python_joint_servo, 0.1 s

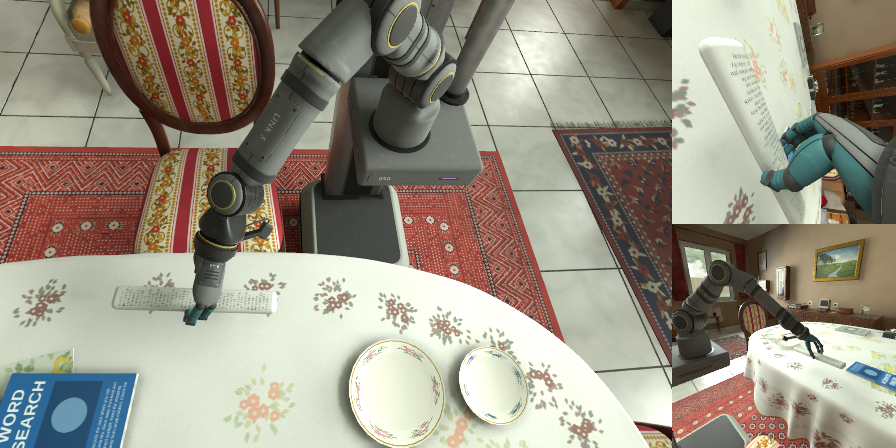R joints 52 37 3 94 -98 -12 46, 453 -423 90, 4 -48 -88, 100 -4 6, 35, tips 13 12 104, 17 59 105, 3 60 105. Torso joints 489. Camera 613 -263 703, -44 13 -89, 7 99 11
arm.servo_j([0.915, 0.647, 0.045, 1.645, -1.709, -0.211, 0.795])
arm.gripper.move(0.035)
arm.move_thumb(0.013, 0.012, 0.104)
arm.move_index(0.017, 0.059, 0.105)
arm.move_middle(0.003, 0.060, 0.105)
torso.move(0.489)

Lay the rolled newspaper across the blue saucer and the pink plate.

arm.servo_j([0.820, 0.560, 0.088, 1.789, -1.316, -0.116, 0.466])
arm.gripper.move(0.020)
arm.move_thumb(0.014, 0.033, 0.101)
arm.move_index(0.017, 0.046, 0.102)
arm.move_middle(0.003, 0.052, 0.103)
